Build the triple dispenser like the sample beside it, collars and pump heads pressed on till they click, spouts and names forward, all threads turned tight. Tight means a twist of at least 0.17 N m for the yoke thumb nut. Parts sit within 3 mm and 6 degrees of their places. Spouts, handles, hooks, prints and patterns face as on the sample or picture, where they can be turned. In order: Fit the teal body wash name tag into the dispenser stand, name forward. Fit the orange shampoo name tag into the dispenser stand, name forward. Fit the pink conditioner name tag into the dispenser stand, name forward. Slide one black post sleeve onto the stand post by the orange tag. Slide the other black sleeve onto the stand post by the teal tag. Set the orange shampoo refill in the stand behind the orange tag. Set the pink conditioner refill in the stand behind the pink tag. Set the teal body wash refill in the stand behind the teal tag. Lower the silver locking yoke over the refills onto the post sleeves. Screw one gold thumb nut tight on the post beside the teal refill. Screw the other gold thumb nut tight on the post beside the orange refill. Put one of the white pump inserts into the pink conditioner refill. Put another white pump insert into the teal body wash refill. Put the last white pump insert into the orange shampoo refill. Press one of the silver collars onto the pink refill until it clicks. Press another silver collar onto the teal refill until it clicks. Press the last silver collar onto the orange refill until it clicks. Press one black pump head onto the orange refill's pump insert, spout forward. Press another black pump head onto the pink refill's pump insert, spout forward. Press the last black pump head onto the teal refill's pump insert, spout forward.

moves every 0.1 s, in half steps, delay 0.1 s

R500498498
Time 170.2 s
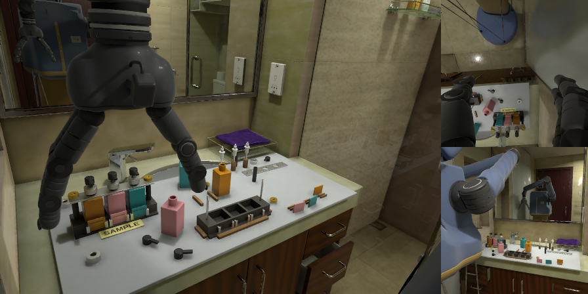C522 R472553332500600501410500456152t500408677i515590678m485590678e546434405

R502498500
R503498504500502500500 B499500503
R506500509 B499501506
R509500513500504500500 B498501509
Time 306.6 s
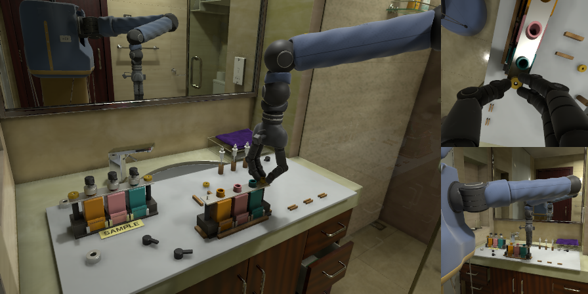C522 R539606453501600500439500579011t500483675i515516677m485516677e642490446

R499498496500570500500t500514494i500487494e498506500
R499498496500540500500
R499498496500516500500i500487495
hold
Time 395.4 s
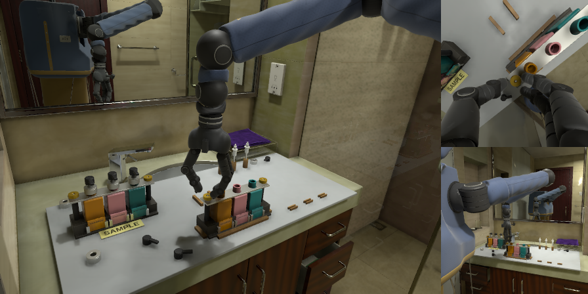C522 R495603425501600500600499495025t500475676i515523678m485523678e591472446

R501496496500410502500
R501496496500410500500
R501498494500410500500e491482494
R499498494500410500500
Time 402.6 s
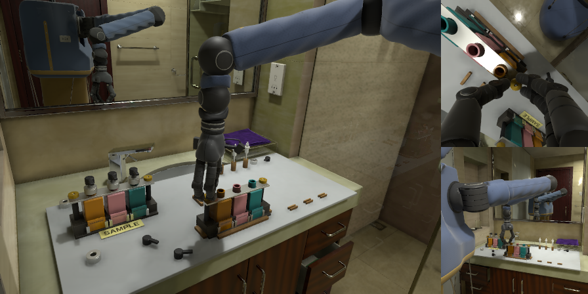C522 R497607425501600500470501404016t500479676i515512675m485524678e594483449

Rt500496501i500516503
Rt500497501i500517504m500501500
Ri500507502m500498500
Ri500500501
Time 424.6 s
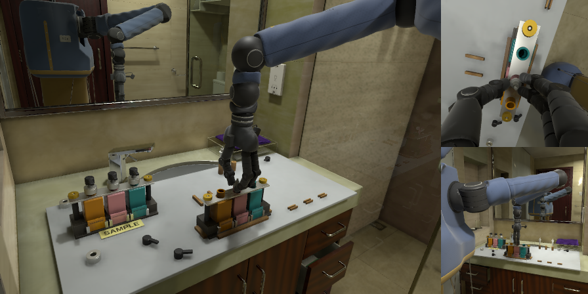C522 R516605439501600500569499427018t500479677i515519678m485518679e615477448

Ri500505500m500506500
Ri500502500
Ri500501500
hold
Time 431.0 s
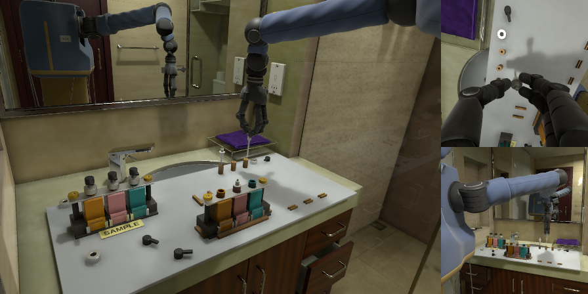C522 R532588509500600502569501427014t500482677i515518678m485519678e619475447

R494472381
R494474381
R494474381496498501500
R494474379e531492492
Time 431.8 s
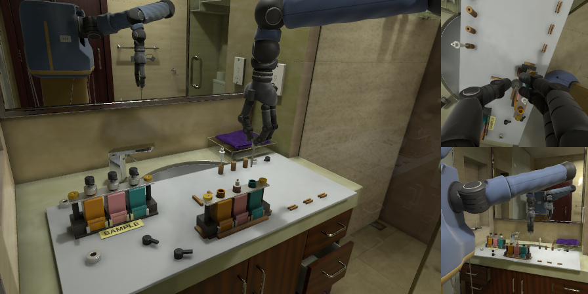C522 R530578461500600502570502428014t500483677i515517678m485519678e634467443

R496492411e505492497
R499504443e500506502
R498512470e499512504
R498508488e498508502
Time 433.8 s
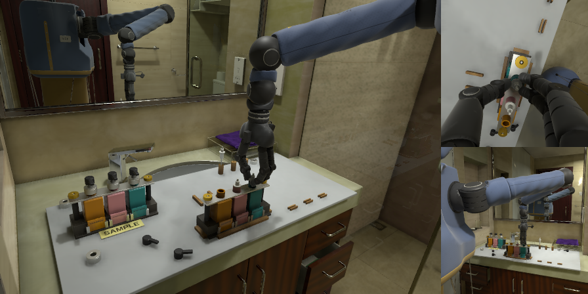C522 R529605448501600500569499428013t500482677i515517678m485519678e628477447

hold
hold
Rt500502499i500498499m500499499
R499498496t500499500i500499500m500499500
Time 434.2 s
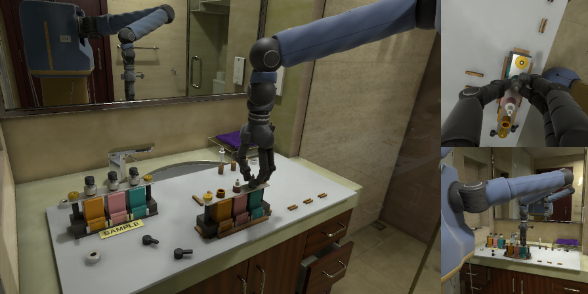C522 R529605448501600501569500428013t500482677i515517678m485519678e628478447

Rt500498500i500502500m500502500
Rt500497500i500503500m500503500
Rt500496500i500505500m500505500
Rt500494500i500506500
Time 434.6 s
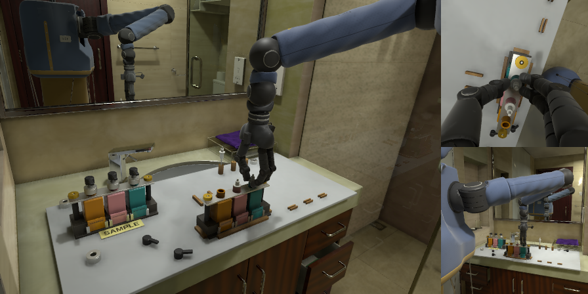C522 R529605448501600500569500428019t500479677i515520678m485522678e628478447

Ri500505500m500501500
Ri500502500
hold
Rm500500501
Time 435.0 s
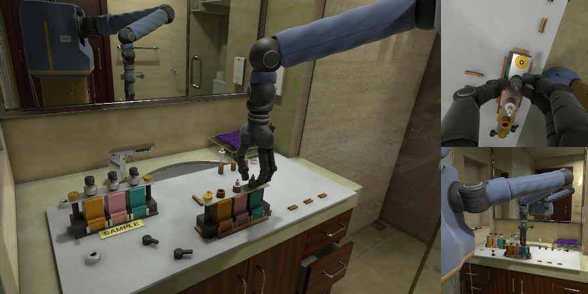C522 R529605448501600500569499428027t500475677i515524678m485523678e628478447

hold
hold
R502478498t500492500i500508500m500509500e505488497
R501454496t500489500i500511500m500511500
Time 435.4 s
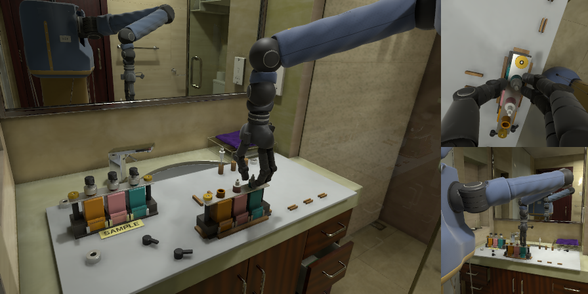C522 R529604448501600500569499428030t500473677i515525678m485525679e628477446

R499420496502502500500t500491500
R498398498500506500500
R496398509500508500500e511458485
R491414526500508498500
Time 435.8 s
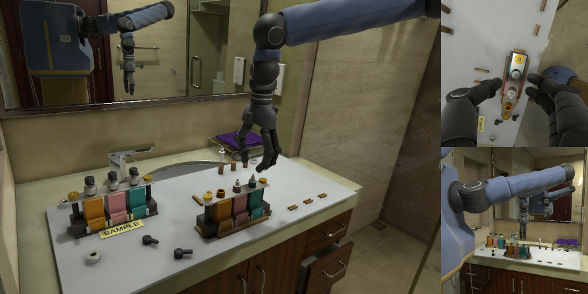C522 R529586448500600501567500425048t500464677i515534678m485534679e632469444

R479444559500508498500
R469474588500510498500
R466502605500514500500e451504510
R465516609500514500500e445510511
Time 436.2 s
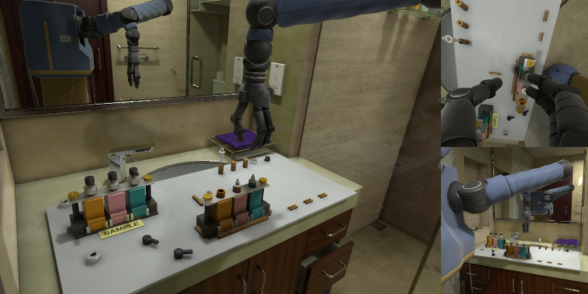C522 R523579465501600499561499421048t500464677i515535678m485534679e625466444

R465524611502514502500e437516513
R465526609504514501500
R465524609504514501500
R465528611502514500500
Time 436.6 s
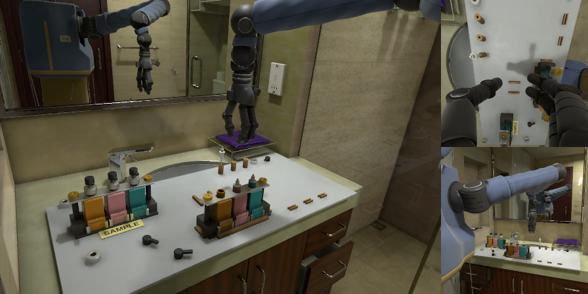C522 R515585489501600499552499415048t500464677i515535678m485534679e611469446

R465532611502512500500
R466534605504512501500e407536506
R470540594504510501500
R476544574504508501500
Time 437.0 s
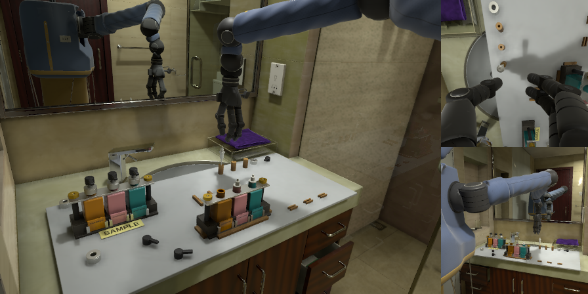C522 R508592511501600498545498411048t500464677i515535678m485534679e592476447

R486542544504506501500
R495532517
R500516502
hold
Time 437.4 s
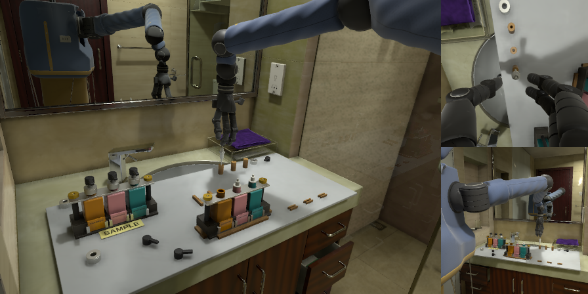C522 R506600517501600499542499409048t500464677i515535678m485534679e586481448

R501498496
hold
R500500498t500505500i500496500m500495500
R500512498i500495500m500494500
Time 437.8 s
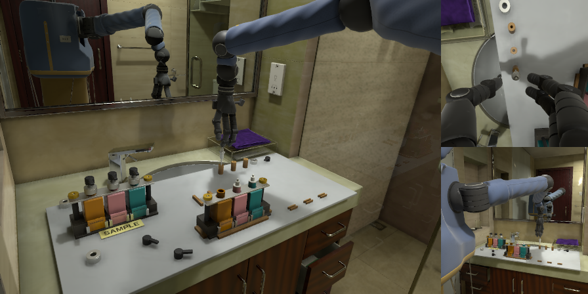C522 R506600517500600500542500409047t500465677i515534678m485534679e586481448

R501528496t500505500i500495500m500494500
R501540496t500505500i500495500m500494500
R501542496t500505500i500495500m500494500
R499534496t500505500i500495500m500494500
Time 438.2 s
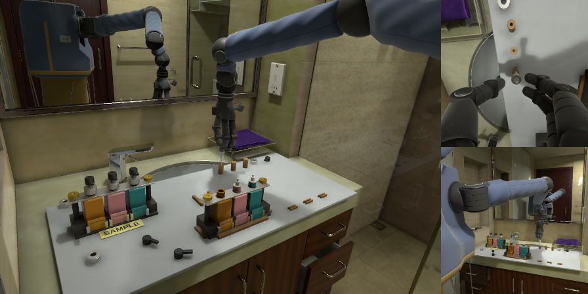C522 R506608517501600500542499409033t500472677i515528678m485526679e586486449

R500520498t500505500i500495500m500494500
R501508496t500505500i500495500m500494500
R501500496t500505500i500495500m500494500
Rt500505500i500495500m500494500
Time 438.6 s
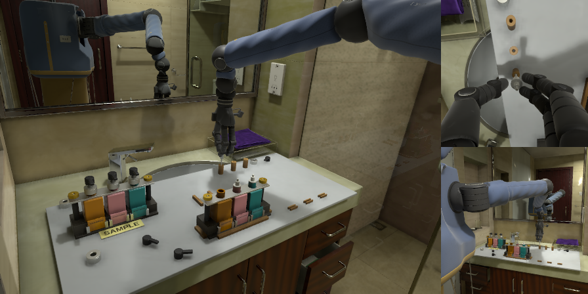C522 R506611517501600500542500409020t500478677i515522678m485519679e585488449

Rt500505500i500495500m500494499
Rt500505500i500495500m500493499
Rt500500499i500495500m500499499
Rt500503499i500498499m500497499
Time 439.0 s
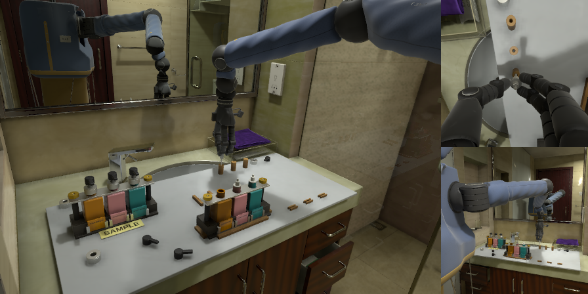C522 R506611517501600500542500409014t500480677i515518679m485516679e585488449

Rt500506497m500496498
Rt500506498
Rt500504499m500497499
hold
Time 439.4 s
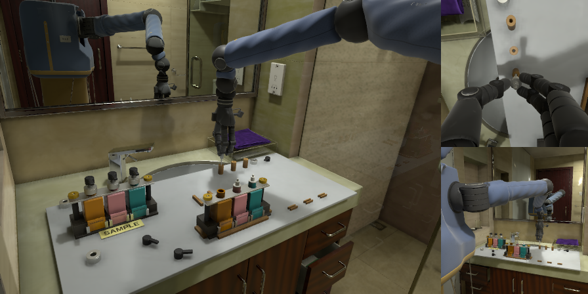C522 R506611517501600500542500409014t500481677i515518678m485516678e585488449

R499494496
R499480496
R501460496
R502438498
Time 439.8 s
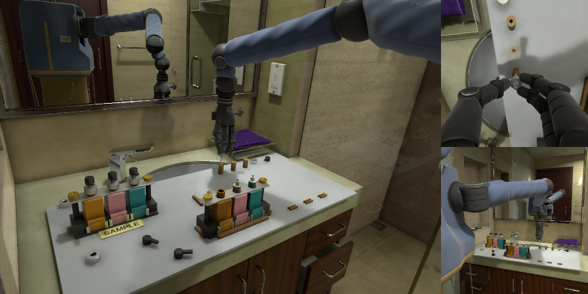C522 R506608517501600500542500409014t500481677i515518678m485516678e586486449

R500426492e491464494
R498426472500502500500
R497440444500504498500m500496499
R498452411500506498500i500497499
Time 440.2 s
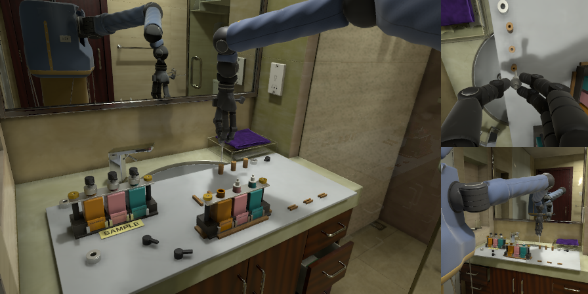C522 R506594512501600500541500409014t500481677i515518678m485516679e591477448

R497460386500508500500t500504498
R499464372500508500500t500505498
R498468370498508500500
R496470368498508500500e536486497
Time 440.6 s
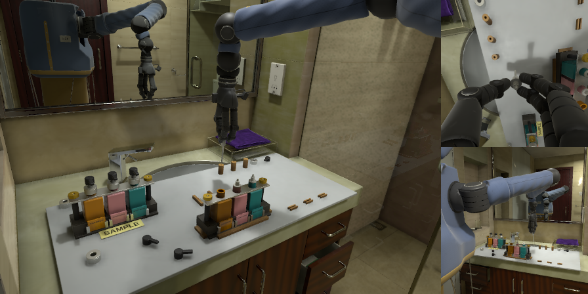C522 R506587488500600502536502407013t500481677i515518678m485516679e604472447

R496472368498508500500e525482495
R496470370498508498500
R496470370496508499500e511486496
R496470368496508501500e506464489
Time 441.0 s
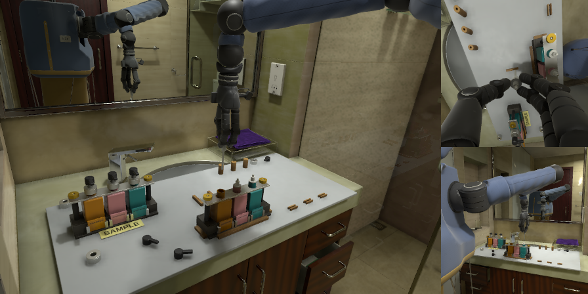C522 R506581461500600502531502405013t500481677i515518678m485516679e609467446

R496472370498508500500e497458486
R497476376498506498500e492474491
R496484391498506498500e489492498
R497500425e490502502
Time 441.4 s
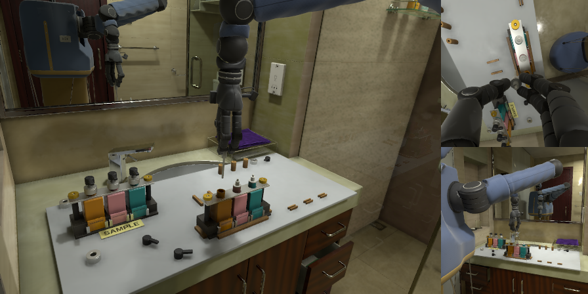C522 R506577437500600503526503403013t500481677i515518678m485516679e609460444

R497510456
R498510480
hold
R499496496498500500500
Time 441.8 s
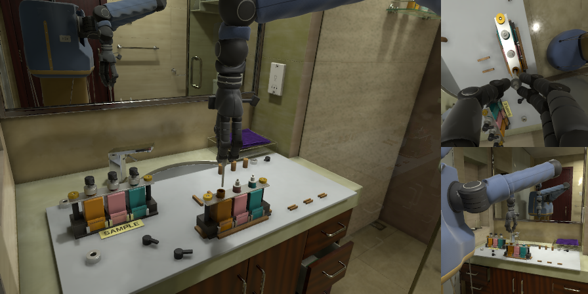C522 R505579431501600502525502403013t500481677i515518678m485516679e607461444

hold
R499498496
R497508496
R495520497
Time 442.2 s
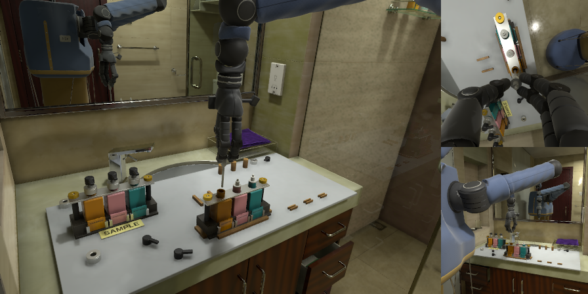C522 R505579431500600501525501403013t500481677i515518678m485516679e607461444

R497536496
R499548496
R502554498498502502500e496534509
R500554498
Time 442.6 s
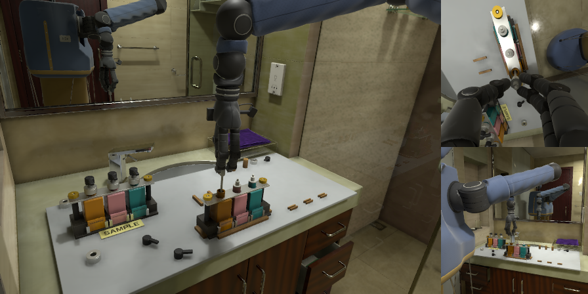C522 R505589431500600501525500403013t500481677i515518678m485516679e605467446

R502554498496502503500
R499552496
R502548498
R499540496
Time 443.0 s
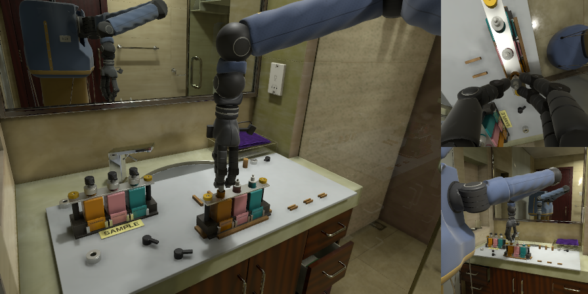C522 R505601431499600499524499403013t500481677i515518678m485516679e604474448

R499526496
R499514496e498508502
R502504498
hold
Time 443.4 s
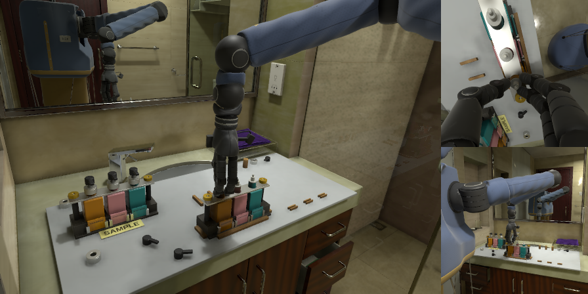C522 R505605431499600499524499403013t500481676i515518678m485516679e603475448

Rt500503499m500496498
hold
Rt500502500m500497499
R499498496t500501500i500499500m500499500
